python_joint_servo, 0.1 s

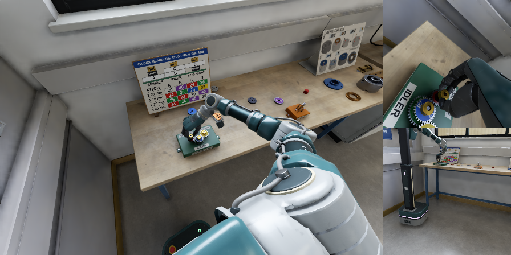R joints 26 52 -39 79 99 -66 -80, 487 -248 933, 1 9 -100, 17 98 9, 12, tips 12 29 124, 24 55 125, 6 56 126, -10 40 64, -21 40 58. Torso joints 885. Base. Head -30 54. Camera 118 -42 1596, 51 -29 -81, -50 -87 0
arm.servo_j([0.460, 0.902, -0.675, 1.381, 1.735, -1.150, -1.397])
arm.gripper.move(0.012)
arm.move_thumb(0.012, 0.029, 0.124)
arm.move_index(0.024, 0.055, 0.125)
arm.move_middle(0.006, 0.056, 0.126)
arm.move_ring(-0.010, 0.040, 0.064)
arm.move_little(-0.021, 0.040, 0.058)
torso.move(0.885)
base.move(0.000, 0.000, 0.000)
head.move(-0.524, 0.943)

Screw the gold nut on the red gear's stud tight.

arm.servo_j([0.298, 0.998, -0.637, 1.584, 1.590, -0.800, -0.938])
arm.gripper.move(0.000)
arm.move_thumb(0.017, 0.051, 0.118)
arm.move_index(0.021, 0.044, 0.121)
arm.move_middle(0.005, 0.044, 0.119)
arm.move_ring(-0.010, 0.040, 0.061)
arm.move_little(-0.020, 0.039, 0.056)
base.move(0.000, 0.000, -0.001)
head.move(-0.523, 0.943)
